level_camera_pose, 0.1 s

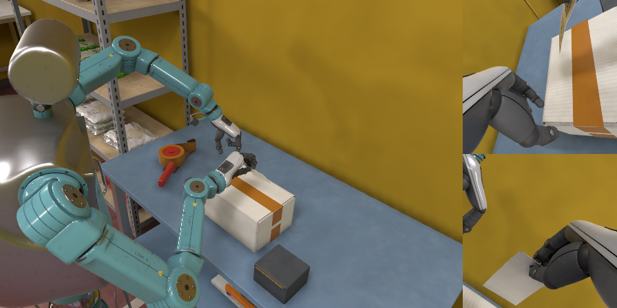R 68 692 949, 60 57 56, 42 -82 39, 0, tips 15 44 123, 21 54 125, 4 56 124. L 5 749 1120, -3 100 0, -98 -3 19, 22, tips 15 -21 124, 15 -73 125, 6 -44 74. Base. Camera 1707, 1 56 83, 100 -2 0
R517673487560557556542418539000t500500500i500500500m500500500 L501687530497600500402497519022t500500500i500500500m500500500 B500500500

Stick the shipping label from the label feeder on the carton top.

R515673497560557555542418539000t500508497i499491496m500498499 L503688530497600501402497519022
